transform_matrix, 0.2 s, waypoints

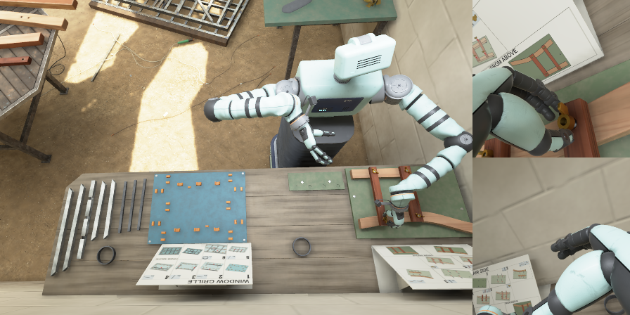R 375 -116 1337, 23 91 -34, 97 -25 -1, 81, tips 13 -10 103, 18 89 104, 3 90 105. L 557 215 939, -12 -5 -99, -90 -42 13, 20, tips 13 -23 104, 20 -55 105, 5 -56 105. Base. Camera 707 -390 2136, -36 -4 -93, 1 100 -5
right matrix: 0.090 0.969 0.229 0.375 0.333 -0.246 0.910 -0.116 0.939 -0.006 -0.345 1.337; gripper: 0.081; thumb: 0.013 -0.010 0.103; index: 0.018 0.089 0.104; middle: 0.003 0.090 0.105
left matrix: 0.426 -0.897 -0.116 0.557 -0.905 -0.423 -0.050 0.215 -0.004 0.126 -0.992 0.939; gripper: 0.020; thumb: 0.013 -0.023 0.104; index: 0.020 -0.055 0.105; middle: 0.005 -0.056 0.105
base: 0.000 0.000 0.000

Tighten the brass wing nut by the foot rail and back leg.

right matrix: 0.090 0.969 0.229 0.375 0.332 -0.246 0.910 -0.117 0.939 -0.006 -0.344 1.337
left matrix: -0.049 -0.991 -0.126 0.558 -0.999 0.049 0.002 0.216 0.004 0.126 -0.992 0.939; thumb: 0.012 -0.023 0.104
